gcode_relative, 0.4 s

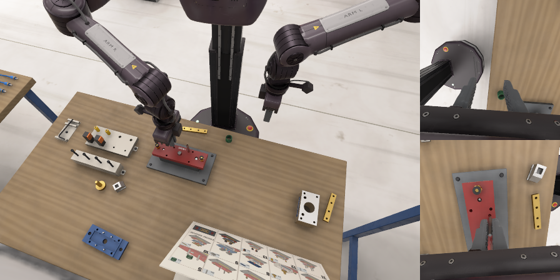R 475 -113 116, -1 0 -100, -99 14 1, 7. L 340 203 172, 0 0 -100, 99 -14 0, 46. Base. Camera 858 110 857, -48 -11 -87, -17 98 -3

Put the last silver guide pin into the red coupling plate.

T1 G91 G1 X-0.3 Y-0.2 Z-9.1 A0.0 B0.0 C0.0 S0.0
